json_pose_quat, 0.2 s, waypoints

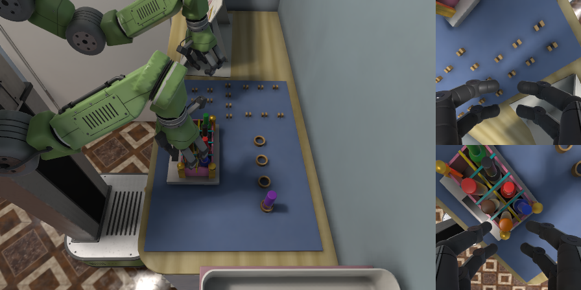R 414 -114 1013, 7 6 -100, 76 -64 2, 46, tips 18 -30 146, 18 32 146, -18 25 147, -18 -24 147. L 463 215 999, 14 0 -99, -76 64 -11, 21, tips 18 18 130, 18 -19 131, -18 -19 131, -18 19 131. Base. Camera 480 -461 1570, 2 55 -83, 100 -1 2
{"right": {"position": [0.414, -0.114, 1.013], "rotation": [0.010, -0.906, -0.422, -0.045], "gripper": 0.046, "thumb": [0.018, -0.030, 0.146], "index": [0.018, 0.032, 0.146], "middle": [-0.018, 0.025, 0.147], "ring": [-0.018, -0.024, 0.147]}, "left": {"position": [0.463, 0.215, 0.999], "rotation": [0.065, -0.421, 0.904, -0.030], "gripper": 0.021, "thumb": [0.018, 0.018, 0.130], "index": [0.018, -0.019, 0.131], "middle": [-0.018, -0.019, 0.131], "ring": [-0.018, 0.019, 0.131]}, "base": [0.000, 0.000, 0.000]}

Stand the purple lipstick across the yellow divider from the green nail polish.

{"right": {"position": [0.439, -0.123, 1.027], "rotation": [0.001, -0.845, -0.533, -0.047], "gripper": 0.048, "thumb": [0.018, -0.031, 0.146], "index": [0.018, 0.033, 0.146], "middle": [-0.018, 0.030, 0.147], "ring": [-0.018, -0.030, 0.147]}, "left": {"rotation": [0.059, -0.421, 0.905, -0.028], "index": [0.018, -0.020, 0.131], "middle": [-0.018, -0.018, 0.131]}, "base": [-0.001, 0.000, 0.000]}
